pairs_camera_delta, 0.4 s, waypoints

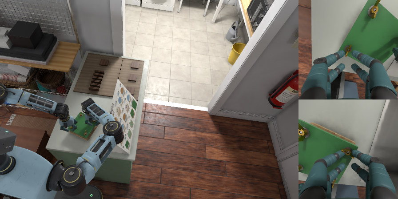R -382 156 1358, -9 56 83, 99 2 10, 15, tips 19 -15 131, 19 16 131, -19 15 131, -19 -15 131. L -520 185 1300, -9 56 83, 99 -6 15, 15, tips 19 16 131, 19 -16 131, -19 -16 131, -19 16 131. Base. Camera 2142, 9 -55 -83

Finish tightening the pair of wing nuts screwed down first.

R: position x=+0 y=+0 z=+0 rotation rx=+0.0 ry=+0.0 rz=+0.1 grip=-2 thumb thumb_x=+0 thumb_y=+1 thumb_z=+0 index index_x=+0 index_y=+0 index_z=-1 middle middle_x=+0 middle_y=+0 middle_z=+0 ring ring_x=+0 ring_y=+0 ring_z=+0 | L: position x=+15 y=-11 z=+7 rotation rx=+6.1 ry=-36.6 rz=-54.4 thumb thumb_x=+0 thumb_y=+0 thumb_z=+0 index index_x=+0 index_y=+0 index_z=+0 middle middle_x=+0 middle_y=+0 middle_z=+1 ring ring_x=+0 ring_y=+0 ring_z=+1 | base forward=+0 left=+0 turn_left=+0.0
